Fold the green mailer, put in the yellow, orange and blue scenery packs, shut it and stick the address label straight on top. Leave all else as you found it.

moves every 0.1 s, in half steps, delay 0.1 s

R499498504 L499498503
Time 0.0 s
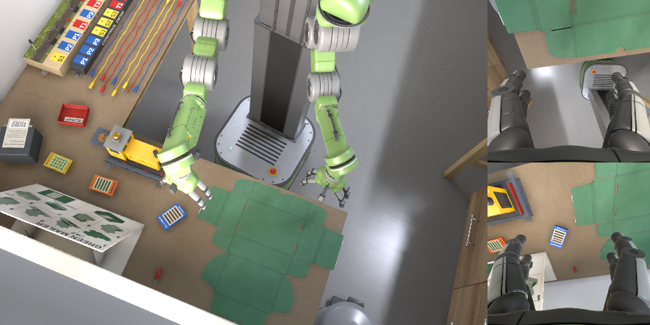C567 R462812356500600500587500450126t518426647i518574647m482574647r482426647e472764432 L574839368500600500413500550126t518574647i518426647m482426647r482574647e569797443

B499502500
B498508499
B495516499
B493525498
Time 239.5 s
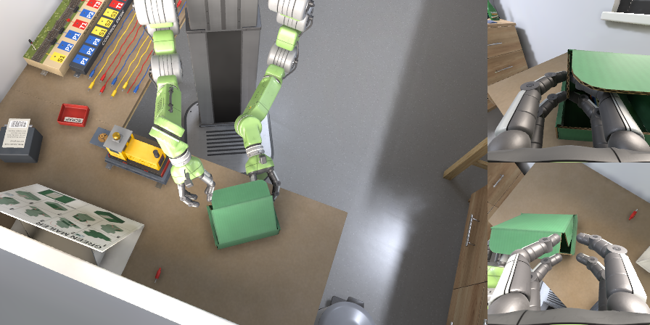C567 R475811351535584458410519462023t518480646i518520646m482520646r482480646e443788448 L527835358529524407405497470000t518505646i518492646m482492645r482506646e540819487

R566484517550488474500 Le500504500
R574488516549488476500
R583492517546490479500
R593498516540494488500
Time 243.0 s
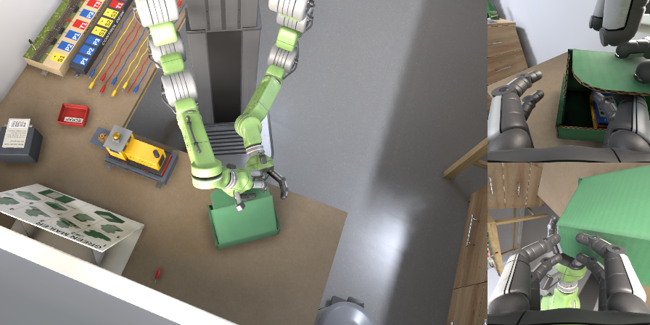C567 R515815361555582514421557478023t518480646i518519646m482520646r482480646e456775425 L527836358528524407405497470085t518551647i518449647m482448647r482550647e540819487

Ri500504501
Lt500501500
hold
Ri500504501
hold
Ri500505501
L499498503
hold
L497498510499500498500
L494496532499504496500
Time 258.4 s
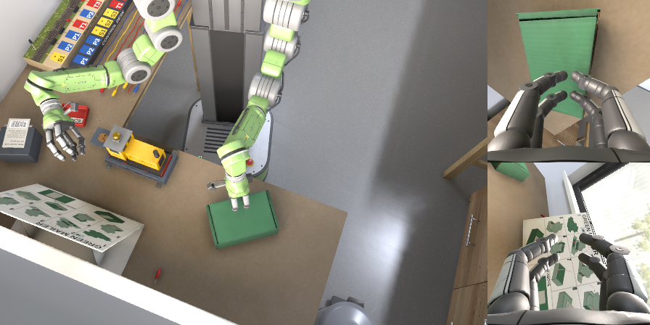C567 R371804383546519413470411464032t518476647i518524647m482524647r482476646e409813470 L502836355507596474475527593004t518510647i518490647m482490646r482510647e522801440

R412514563500514519500
R414514567502516518500
R414514569504516518500
R416516573505516519500
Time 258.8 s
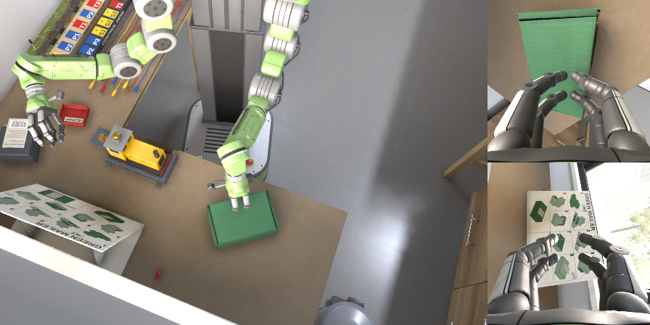C567 R351808396534525409479408466032t518476647i518524647m482524647r482476646e402811474 L502836355507596474475527593004t518510647i518490647m482490646r482510647e522801440

R418514572507518519500
R421516575506518517500
R421516577506518517500
R425516580508520516500
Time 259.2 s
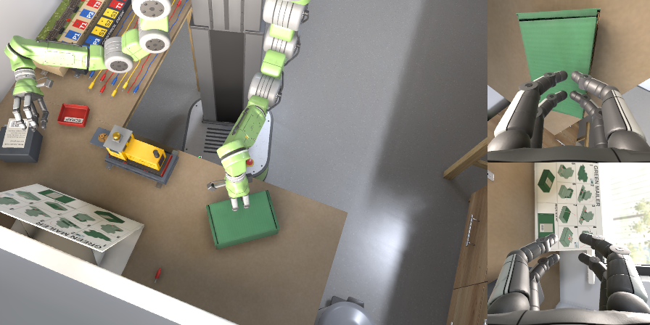C567 R335811409521532408486407465032t518476647i518524647m482524647r482476646e396809479 L502836355507596474475527593004t518510647i518490647m482490646r482510647e522801440

R426514584510522516500 L503500501
R429516585509522514500 L503512501
R431518585509522514500 L503524501
R434526581511520513500 L501530502
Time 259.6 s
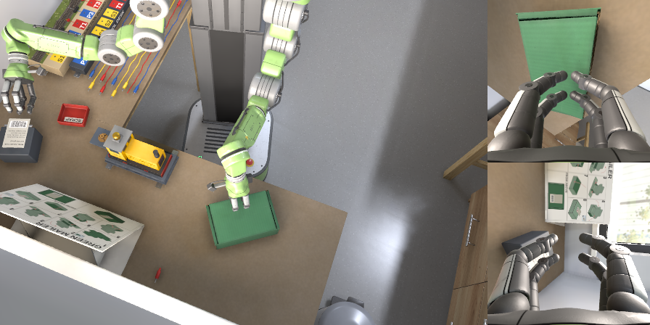C567 R319815426505538408491408462032t518476647i518524647m482524647r482476646e391807484 L502836355507596474475527593004t518510647i518490647m482490646r482510647e522801440

R440538575511520513500 L501526502
R459568547511514507500 L501522502
R481588518510508503500 L503518501
R496564499 L503512501
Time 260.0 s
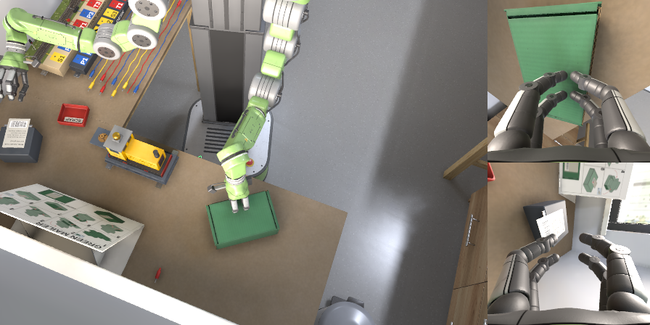C567 R304824442489545411493410456032t518476647i518524647m482524647r482476646e388806489 L502842355507596473475527593003t518509646i518490647m482490646r482510647e523803441

R501526497
hold
Lt500502501
Lr500501500
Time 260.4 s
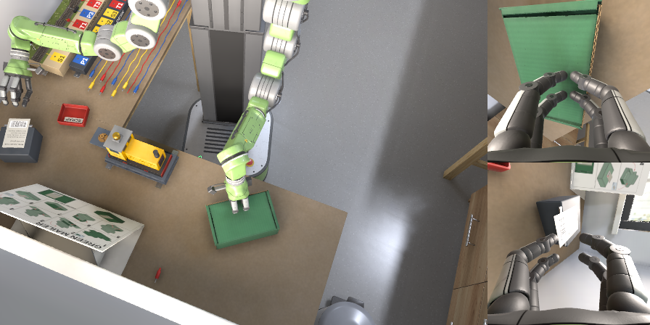C567 R304833442488547412493412454032t518476647i518524647m482524647r482476646e388808489 L502843355507596474475527593003t518509646i518490647m482490646r482510647e523803441

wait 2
R504496501
hold
Lt500503501
hold
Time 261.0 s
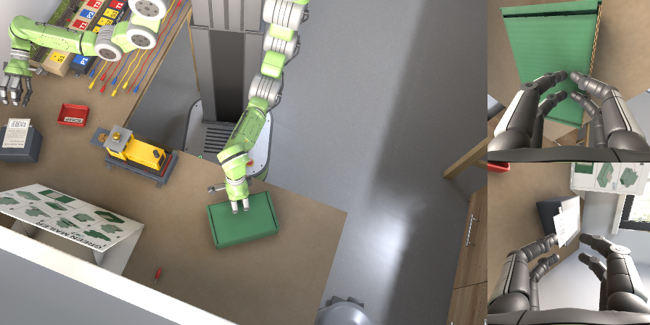C567 R304833442487547413493412454032t518476647i518524647m482524647r482476646e388808489 L502843355507596473475527593003t518509646i518490647m482490646r482510647e523803441

hold
R500528487496494501500t500505500i500495500m500495500r500505500e489482498 L502490499e500484500
R501554472492488501500e475476494 L502476499e499478496
R500554464492484501500t500505500i500495500m500495500r500505500e467476491 L502468499t500501500e498482494
R500538464496486501500t500501500i500498500r500501500 L501470502t500499500
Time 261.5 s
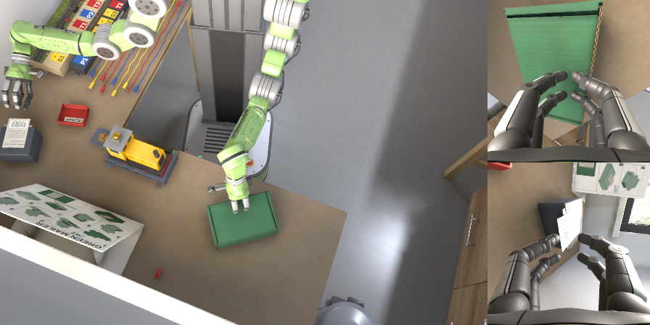C567 R304838439491544411495410456025t518480647i518521647m482521647r482479646e386805488 L502841354507596474475527593005t518512647i518490647m482490646r482510647e523801441

R499516467498488501500t500505499i500493498m500493498r500506498 L503468501
R502506470500490500500t500501500i500498500m500499500r500502500 L503470501t500499500
R504498482t500503499i500496499m500496499r500504499 L505482502
Rt500499501i500502501m500502501r500499501 L503492503
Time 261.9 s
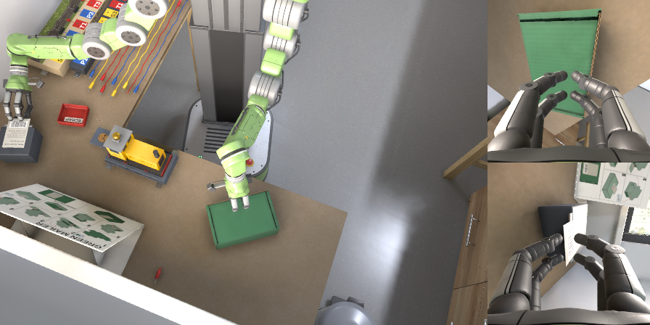C567 R303844433499542409499409458017t518483646i518516646m482516646r482483646e380801486 L502836354507596473475528593005t518511647i518490647m482490646r482510647e522799440

hold
Rr500499501
hold
hold
Rt500506500i500495500m500495500r500505500 L511498494503522497500t500505500i500494500m500494500r500505500
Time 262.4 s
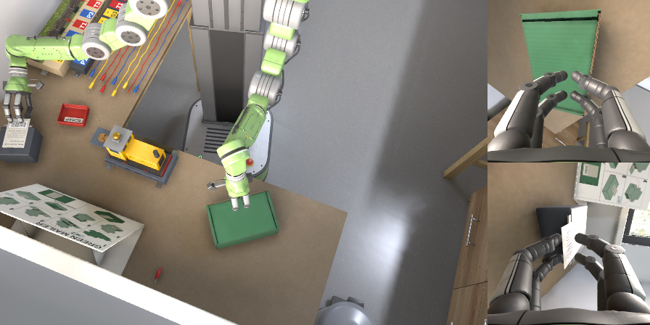C567 R304844431500543409500409457018t518483647i518517647m482517647r482483647e380801485 L502834354507596474475527593004t518511647i518490647m482490646r482510647e522798440

L521496488507544495500t500509500i500490500m500489500r500510500
Rt500506500i500495500m500494500r500505500 L529494485509554495500
Rt500506500i500495500m500494500r500505500 L529494485509554495500m500494500
Rt500506500i500495500m500494500r500505500 L527494486509554495500
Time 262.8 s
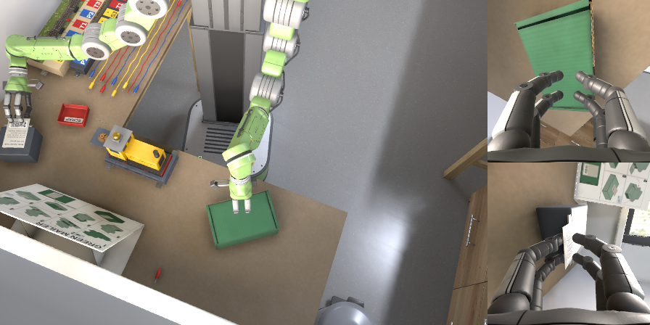C567 R304844431500543409499409457008t518489647i518513647m482513647r482487647e380801485 L505834352504597476499524597020t518518647i518482647m482482646r482518647e524798437

Rt500506500i500495500m500494500r500505500 L524492485509554495500
Ri500494500m500495500r500506500 L525494487508556493500
Rt500503498i500496498m500496498r500503498 L525494487508554493500
Rt500508495i500490494m500489494r500509495 L524494485509554495500
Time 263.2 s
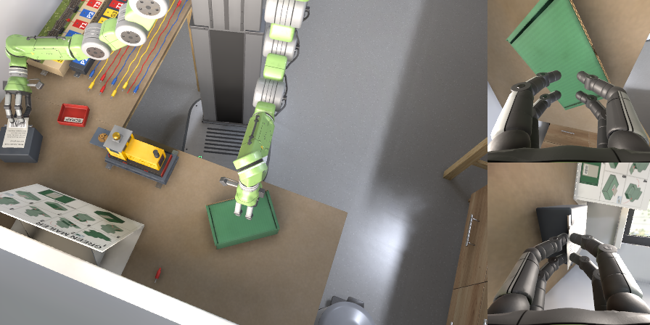C567 R304843431500543409500409457000t518494648i518509648m482508648r482493647e380801486 L510833349500598482537517591023t518520647i518480647m482480646r482520647e526796432

R501496504t500512493i500485492m500484491r500514492 L526494484509554495500
R501492515500504500500t500513494i500484492m500483491 L526494484509554495500
R503486526500506500500t500512494e506502504 L527494486508554493500e506490464
R504474535500508500500t500510495e521512512 L525492487508554493500e504488464
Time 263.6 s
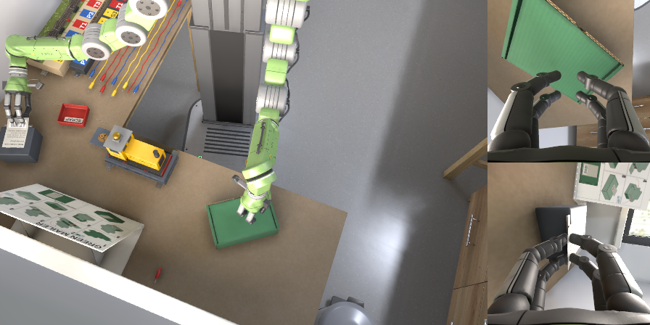C567 R304843431499543410499409457000t518496646i518508646m482506646r482494645e380802486 L515832346498599489569510571023t518520647i518480647m482480646r482520647e527793426

R504462535498510501500i500484492e525516510 L524492489509554495500e504484464
R502450529498510501500e522514509 L525494487509554495500e505482466
R502438523500508500500 L522494486509550495500e504484471
R503434520500508500500 L516498492505532496500e501494478
